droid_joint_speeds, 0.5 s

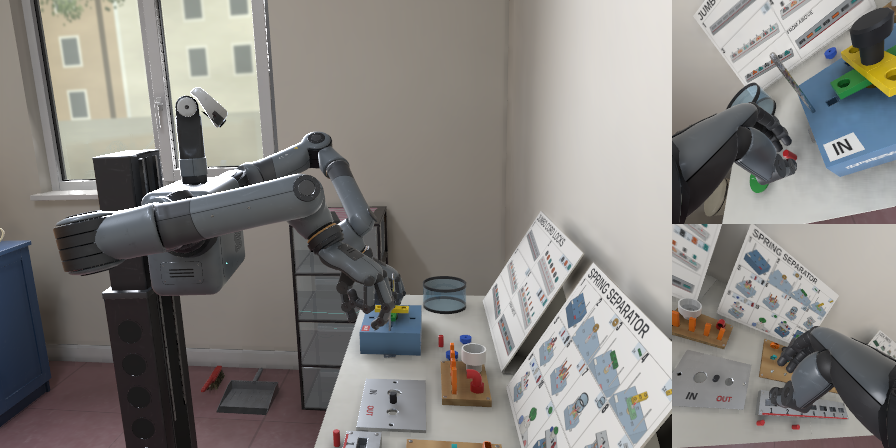R joints 131 127 -122 120 -107 71 -134, 461 -412 213, 0 -1 -100, 89 -46 0, 34, tips 17 21 123, 26 72 125, 6 72 125, -13 40 66. L joints 103 59 -112 116 -124 55 -82, 510 104 34, 0 0 -100, -100 -8 0, 21, tips 17 -28 123, 25 -66 124, 6 -66 124, -13 -40 67. Torso joints 580. Base. Camera 479 -1294 573, -7 97 -22, 100 6 -5

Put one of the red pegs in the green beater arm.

[0.00, 0.00, 0.00, 0.00, 0.00, 0.00, 0.00, 0.64, 0.000, 0.000, 0.000, 0.000, 0.000, 0.000, 0.000, 0.000, 0.000, 0.000, 0.000, 0.000, -0.02, -0.01, 0.00, -0.01, -0.03, 0.00, 0.02, 0.81, 0.000, -0.005, 0.000, 0.000, 0.004, 0.000, 0.000, 0.005, 0.000, 0.000, 0.000, 0.000, 0.000, 0.000, 0.000, 0.000]
